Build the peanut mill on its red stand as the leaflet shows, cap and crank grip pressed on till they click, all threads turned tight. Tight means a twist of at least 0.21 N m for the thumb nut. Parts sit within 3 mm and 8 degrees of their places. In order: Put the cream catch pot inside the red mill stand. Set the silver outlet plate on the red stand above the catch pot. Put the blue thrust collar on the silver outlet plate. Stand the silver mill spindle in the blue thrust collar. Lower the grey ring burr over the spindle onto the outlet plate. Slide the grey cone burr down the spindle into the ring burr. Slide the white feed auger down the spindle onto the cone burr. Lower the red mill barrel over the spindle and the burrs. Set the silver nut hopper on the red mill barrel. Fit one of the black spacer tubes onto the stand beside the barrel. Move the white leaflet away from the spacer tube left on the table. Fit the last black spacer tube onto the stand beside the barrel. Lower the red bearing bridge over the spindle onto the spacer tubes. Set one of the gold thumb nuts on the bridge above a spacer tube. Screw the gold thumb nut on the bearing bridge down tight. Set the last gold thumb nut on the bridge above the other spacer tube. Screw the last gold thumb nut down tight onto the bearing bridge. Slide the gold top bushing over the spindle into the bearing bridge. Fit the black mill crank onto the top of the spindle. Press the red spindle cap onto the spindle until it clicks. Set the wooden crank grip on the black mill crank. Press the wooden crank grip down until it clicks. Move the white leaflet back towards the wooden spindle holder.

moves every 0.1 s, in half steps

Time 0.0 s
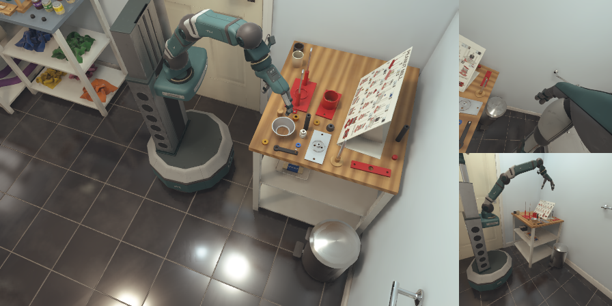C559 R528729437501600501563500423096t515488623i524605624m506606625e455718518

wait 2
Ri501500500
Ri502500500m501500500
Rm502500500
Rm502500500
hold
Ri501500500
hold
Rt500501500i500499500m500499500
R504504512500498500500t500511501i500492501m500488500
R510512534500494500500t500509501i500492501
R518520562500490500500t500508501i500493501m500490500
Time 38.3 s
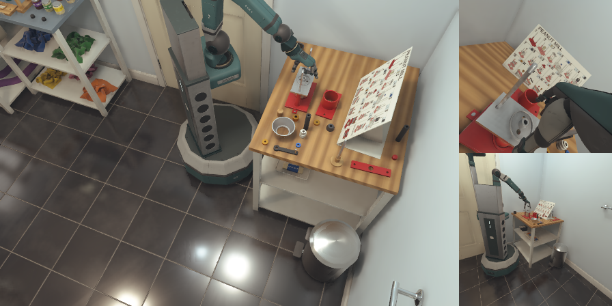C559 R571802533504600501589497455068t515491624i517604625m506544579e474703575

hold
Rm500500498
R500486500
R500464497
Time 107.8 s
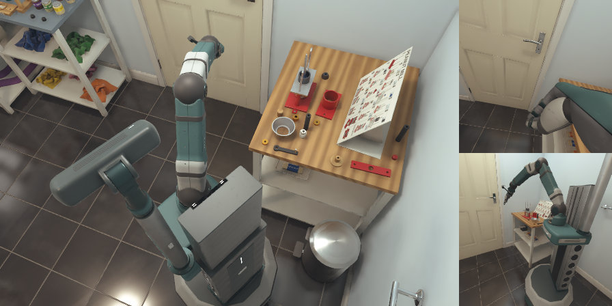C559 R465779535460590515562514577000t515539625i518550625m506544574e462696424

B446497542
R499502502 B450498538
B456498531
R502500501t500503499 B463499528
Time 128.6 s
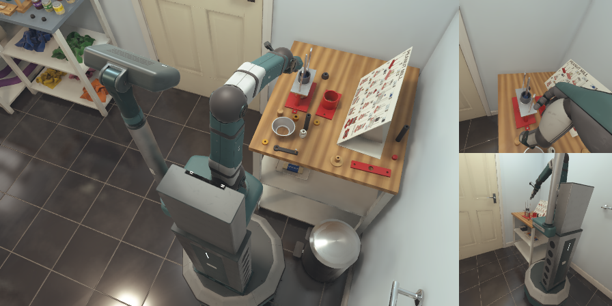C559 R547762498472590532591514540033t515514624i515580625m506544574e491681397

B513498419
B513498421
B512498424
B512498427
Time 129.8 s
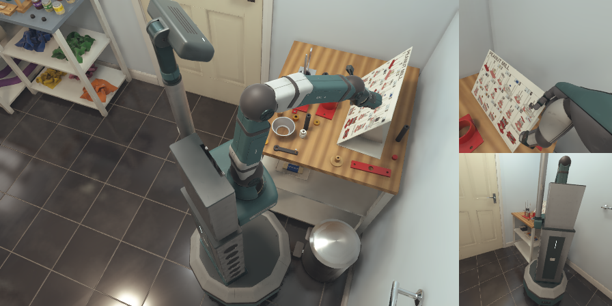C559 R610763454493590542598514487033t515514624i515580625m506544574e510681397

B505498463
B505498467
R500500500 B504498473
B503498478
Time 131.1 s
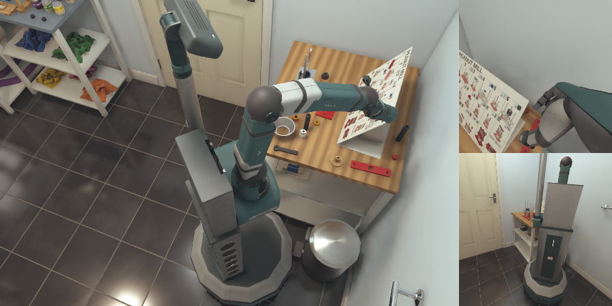C559 R620763441498590543596514475033t515514624i515580625m506544574e514681396

R498510520500496500500 B500500500
R496524544500490500500
R493538569500484500500
R490544586500482500500
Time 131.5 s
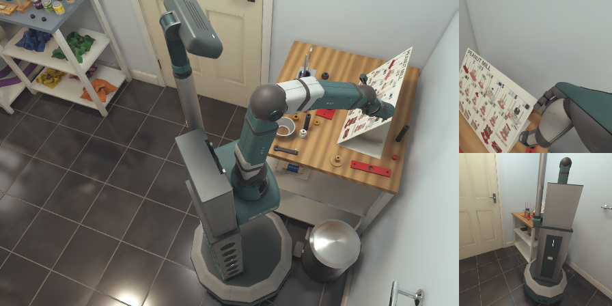C559 R619767449495591542597514481033t515514624i515580625m506544574e518682398

R489548595500480500500
R488550600500480500500
R487552601500480500500
R486552603503482500500
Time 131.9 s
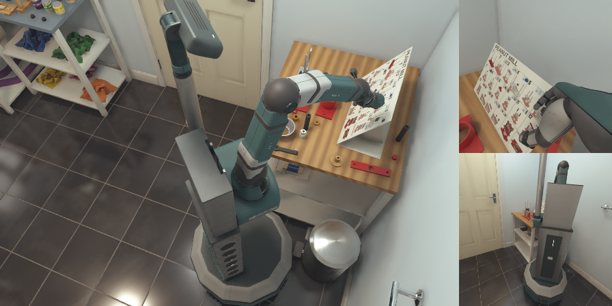C559 R617777468489591541599514495033t515514624i515580625m506544574e527684405

R485552604503482500500
R486552603501482498500
R486552603501482498500
R486552603502484501500
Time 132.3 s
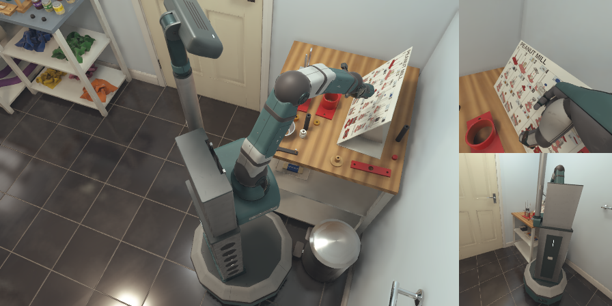C559 R614788488484591539599514508033t515514624i515580625m506544574e535690416

R486552603502484501500
R486552603501484498500
R486552600501486498500
R486550600503486500500
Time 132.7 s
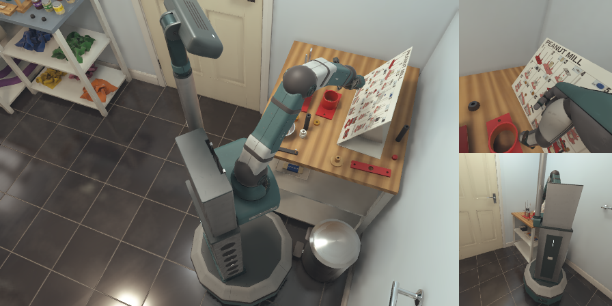C559 R612799508480591537597514519033t515514624i515580625m506544574e542699429

R487550601503488500500
R487552601501488498500
R487552601500488500500
R487552598500488500500
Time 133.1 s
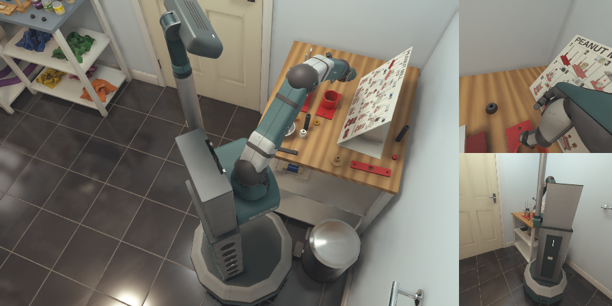C559 R609809529476591535595514528033t515514624i515580625m506544574e547711442

R488552600503488500500
R488552600503490500500
R488550597503490500500
R488546590503490500500
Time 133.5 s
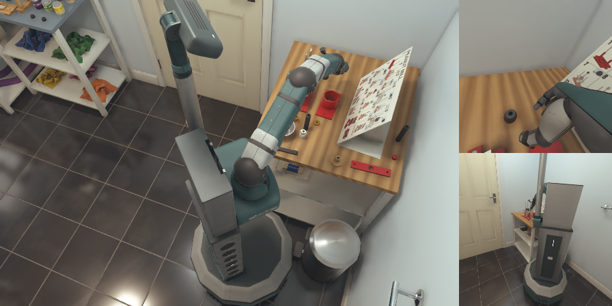C559 R607820549473591533592514535033t515514624i515580625m506544574e549728455

R491538575
R494528557503496500500
R497518532
R499512512501498498500
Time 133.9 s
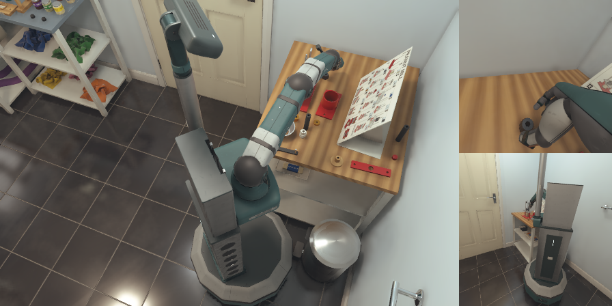C559 R605826560472590532591514539033t515514624i515580625m506544574e550742461

R500508500
R500506500
R500504500
hold
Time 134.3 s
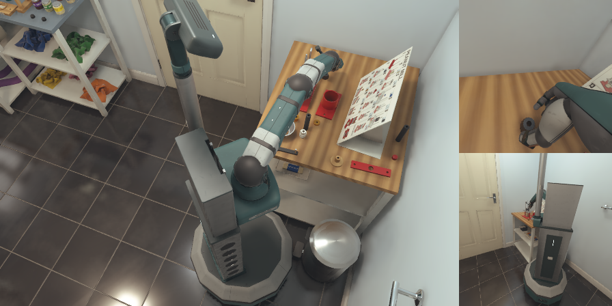C559 R605828561472590532591514539033t515514624i515580625m506544574e550743461

hold
hold
R500516500
R501532498
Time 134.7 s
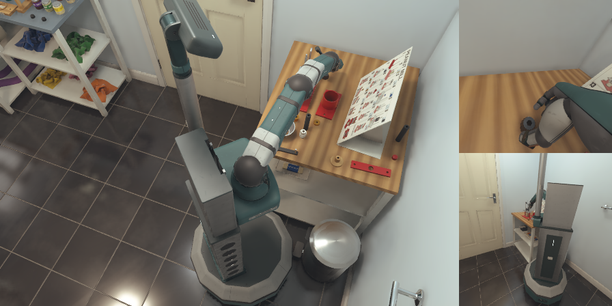C559 R605830561472590533591514539033t515514624i515580625m506544574e550743461

R501542498
R500538497
R498522499
hold
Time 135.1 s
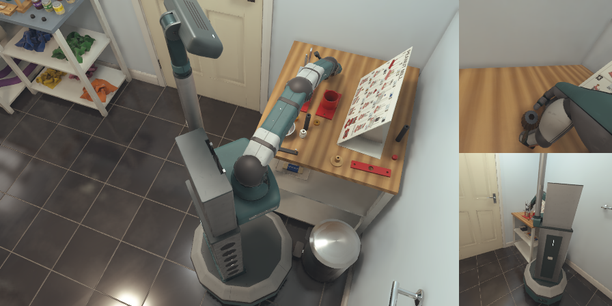C559 R605836560472590533591514539033t515514624i515580625m506544574e550748462

R500500500
Rt500505500i500495500
hold
Ri500495500
Rt500504500i500495500
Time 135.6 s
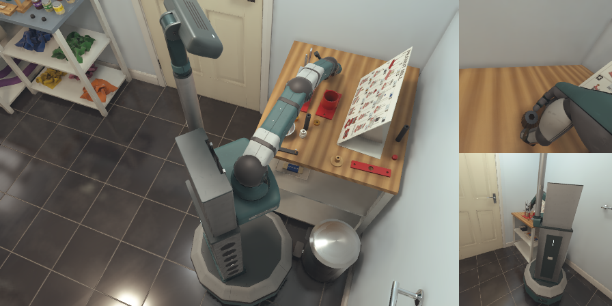C559 R605836560472590533591514539026t515518624i515574625m506544574e551748462

Rt500504500
Rt500504500i500496500
Rt500505500i500496500
Rt500505500i500501500
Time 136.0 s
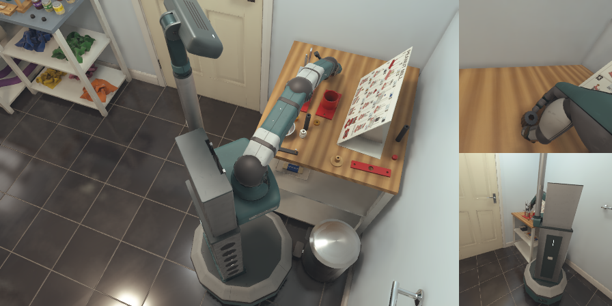C559 R605836560472590533591514539019t515523625i515570625m507544574e550748462

Rt500505500i500501500
Rt500503499i500497499
Rt501509498i501488498m500500498
Rt501515496i502482496m500500497
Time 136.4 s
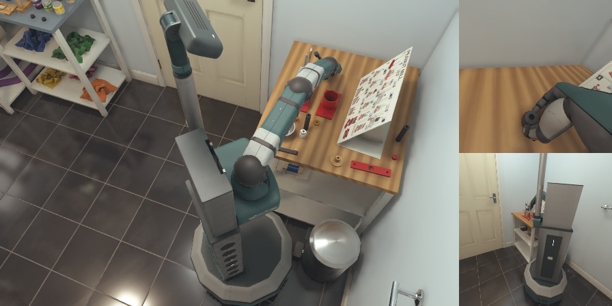C559 R605836560472590533591514539016t515525624i515570625m507544573e550748462

Rt502517495i503482495m500500497
Rt502518495i503482496m500500497
Rm500500497
Rm500500497
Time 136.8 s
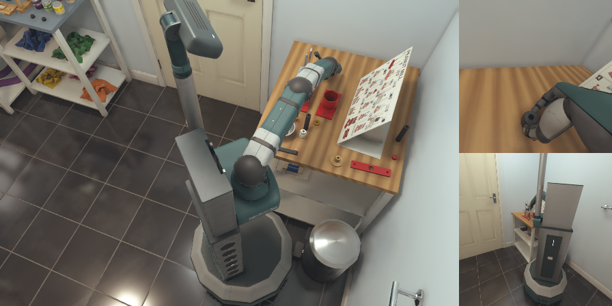C559 R605836560473590533591513539015t515526624i516568626m507544569e551748462

Ri501483495m500500497
hold
Rt502518495m500500497
hold
R498502499m500500497
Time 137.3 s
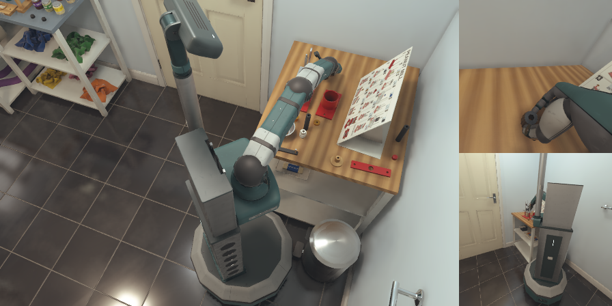C559 R605836560473590533591513539015t515526624i515568625m507544565e550748462

hold
hold
Rm500501499
hold
R500488500
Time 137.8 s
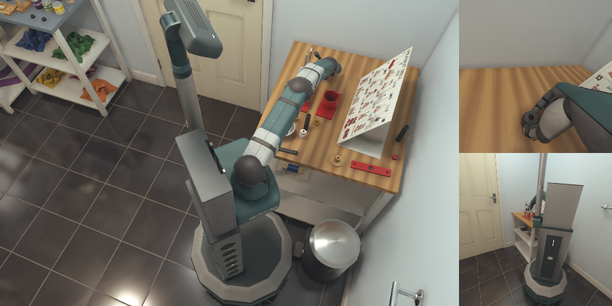C559 R605836560473590533591513539016t515526624i515568625m507545563e550748462

R500464500
R498434499
R495406497t501515496i502486496
R489392492t500503500i501496500
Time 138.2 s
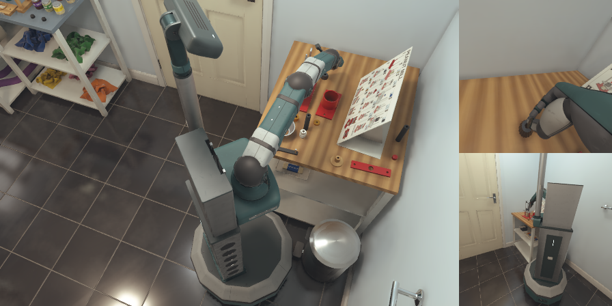C559 R604821560473590533591513539000t517542620i517554621m507545563e549739460

R485386487t500503499i501496499
R479386481t499493504i499506504m499499511
R481416482t498495503i498505503
R487460491t499497503i499503503
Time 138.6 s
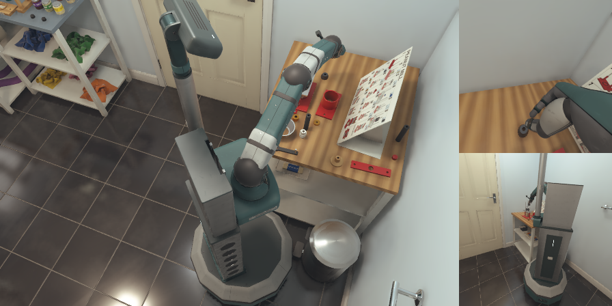C559 R601802556472590533591513539000t515537624i516558625m506543572e545724455

R496496499t499502501i500497501m500500503
R500502503t500504500i501495500
Rt500505500i501494499
R500498500500500500500t500504500i500495499
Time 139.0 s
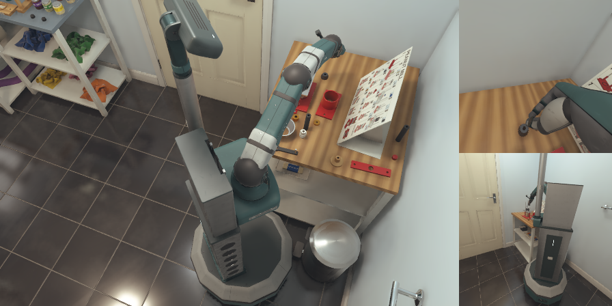C559 R601802556472590533591514540000t515540624i517553625m506543574e545723455

Rt500501499i500497499
R502508501t500500499i500499499
R507524505t500490501i499509501
R512544511t500479501i499522501
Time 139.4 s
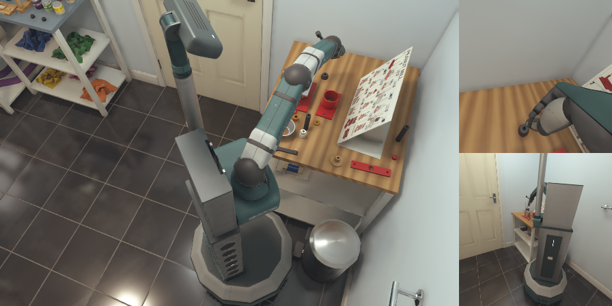C559 R601805557472590533591514540000t515536625i516557626m506543574e545725455

R514562515t500476500i499525500
R512572514500500500500
R510576510
R508570506
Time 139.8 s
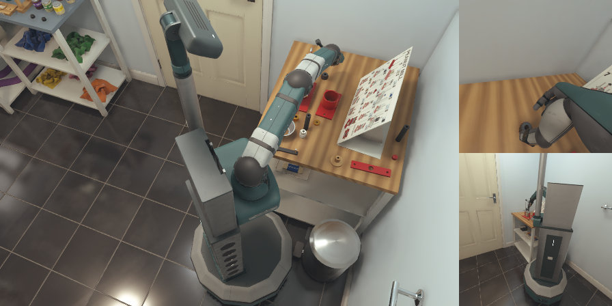C559 R604820560472591532591514539031t515515624i515579625m506543574e548735459

R505556503
R502540501
R500524500
R501512498
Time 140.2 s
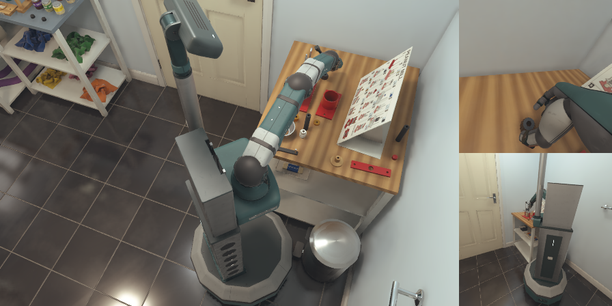C559 R604827560472590532591514539032t515514624i515579625m506543574e549741461

R501508498
hold
hold
R500500500
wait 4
R501498498
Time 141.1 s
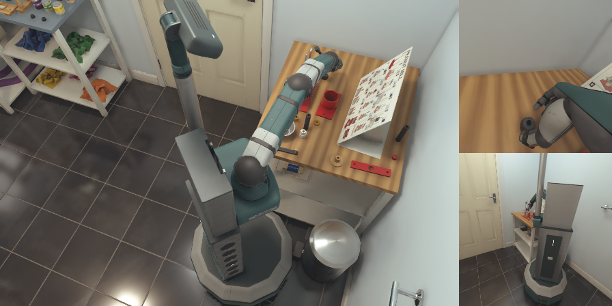C559 R604828560472590532591514539032t515514624i515579625m506543574e549742461

hold
hold
hold
R500516500
R500532500
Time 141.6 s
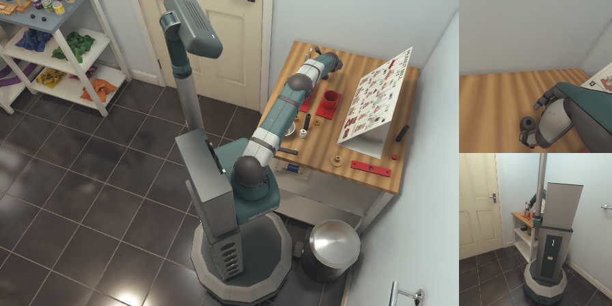C559 R604830560472590532591514539032t515514624i515579625m506543574e550742461

R500542500
R502536501
R501524498
hold
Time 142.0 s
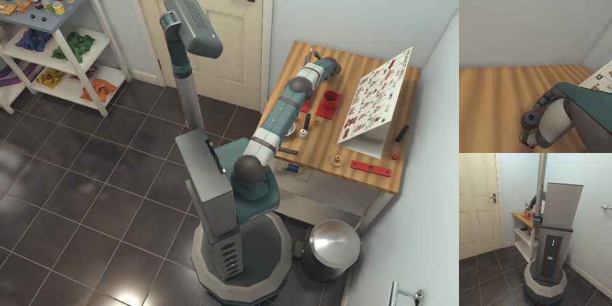C559 R605836560472590532591514539032t515514624i515579625m506543574e550747462

hold
Rt500506500i500495500
hold
hold
